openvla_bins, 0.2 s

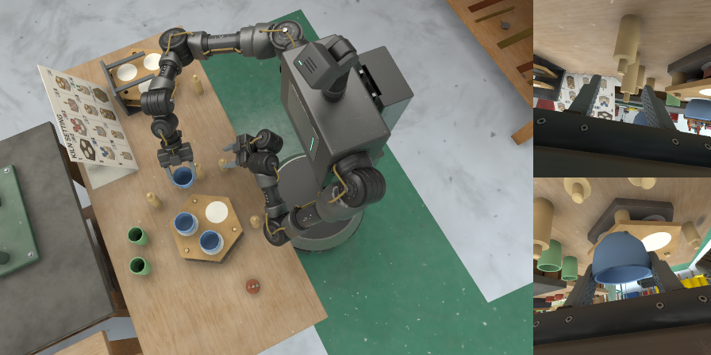R -289 2 1404, 18 82 54, 96 -26 7, 68. L -149 -73 1490, -76 23 61, 1 94 -33, 58. Base. Camera 1495, -2 -33 -94

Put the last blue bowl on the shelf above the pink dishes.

155 152 120 128 121 109 135 129 127 129 127 128 128 133 128 128 128
